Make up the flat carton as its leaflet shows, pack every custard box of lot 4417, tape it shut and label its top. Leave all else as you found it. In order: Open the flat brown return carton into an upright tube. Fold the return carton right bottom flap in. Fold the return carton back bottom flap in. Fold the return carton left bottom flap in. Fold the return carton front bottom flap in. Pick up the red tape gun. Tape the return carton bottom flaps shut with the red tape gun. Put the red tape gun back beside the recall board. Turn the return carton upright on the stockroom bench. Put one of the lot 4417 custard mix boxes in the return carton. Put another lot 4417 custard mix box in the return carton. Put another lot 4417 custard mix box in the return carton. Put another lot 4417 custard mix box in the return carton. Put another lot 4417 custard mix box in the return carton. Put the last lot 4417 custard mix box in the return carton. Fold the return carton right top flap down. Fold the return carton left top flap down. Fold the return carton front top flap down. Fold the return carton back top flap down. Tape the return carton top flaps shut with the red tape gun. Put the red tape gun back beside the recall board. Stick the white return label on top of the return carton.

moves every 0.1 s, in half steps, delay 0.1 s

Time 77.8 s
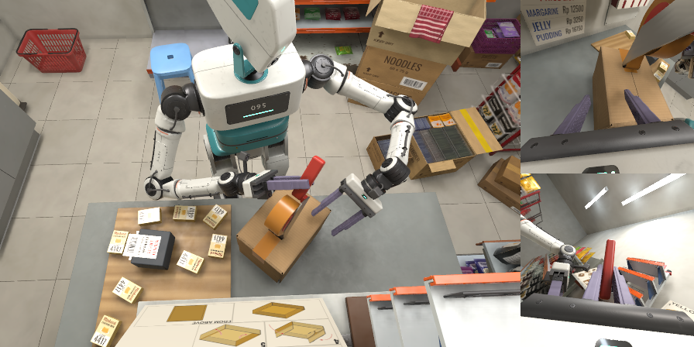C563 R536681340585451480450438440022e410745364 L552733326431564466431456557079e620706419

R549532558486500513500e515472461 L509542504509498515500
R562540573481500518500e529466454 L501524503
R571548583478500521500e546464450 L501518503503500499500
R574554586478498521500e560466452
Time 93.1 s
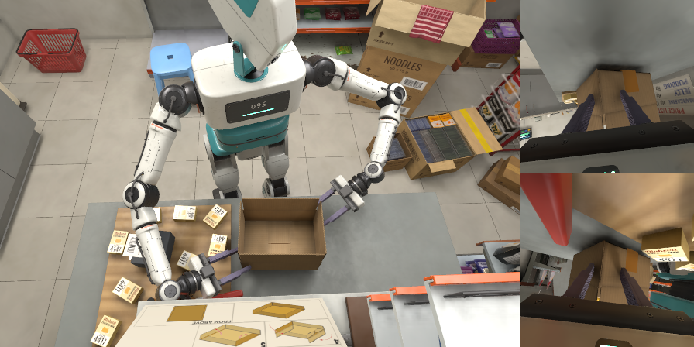C563 R487764305578542546448501586061e411718343 L548764340423542452552499415061e620716442

R509514504 L491516500
R507506503 L491508500
R508502501
hold
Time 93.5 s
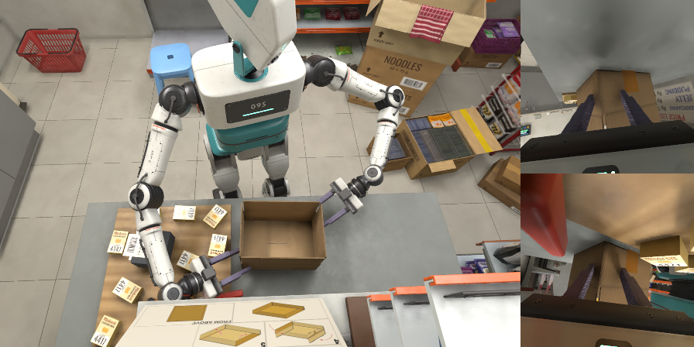C563 R487766306578542547448500586061e412719343 L548766340423542452552499415061e620717442

hold
R486488496499500502514e486486498 L521468516501506498519
R465474489498500504500e475476498 L549436528498512495500
R449470491495500507500 L547426512492524483500
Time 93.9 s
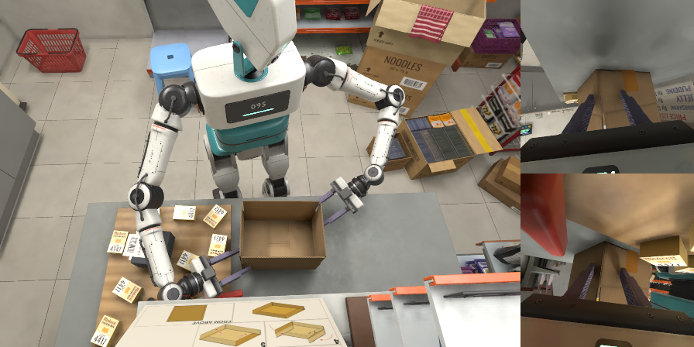C563 R485764305577543547448500585060e409716343 L552761342422543454550499413060e622712445

R447478501492498508500 L524434489485536474500
R445490516488494512500 L512448481482540471500
R447502532483492519500 L511460485483542469500
R449506541480492522500 L511466490483542469500e496484435
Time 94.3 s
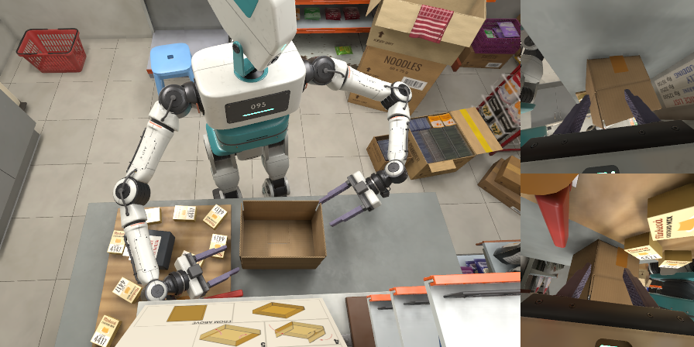C563 R474760307572553545446502584075e397712347 L557748341421554470524481405080e622710434

R451508542480490522500 L510472491483540469500
R454508541480490522500 L508476492485540469500
R458508541480490522500 L508478492485540469500
R463508541482490521500 L509478493483542469500
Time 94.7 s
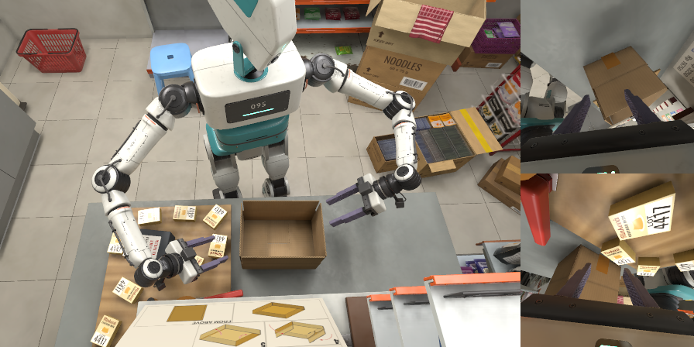C563 R463762316558571539440506580075e383706354 L559742339429569486487468406080e620706420

R468506538482490521500 L511480494483542469500
R471506537480490522500 L512482492483540469500
R473506536480490522500 L512482492483540469500
R478504536480492522500 L510482491483540469500
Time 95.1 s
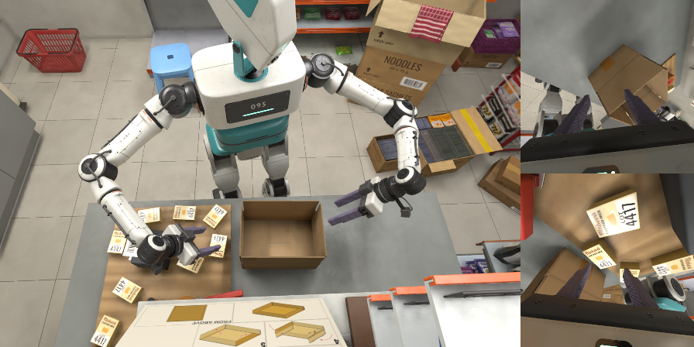C563 R456764326540587530432507573075e376701360 L562737337446584497447463424080e616701409

R484504537480492522500 L510482491482540471500
R489504536482490523500 L512484492482542471500
R493502536482490523500 L512484492483542469500
R497500536482490523500e503488493 L511484490483540469500
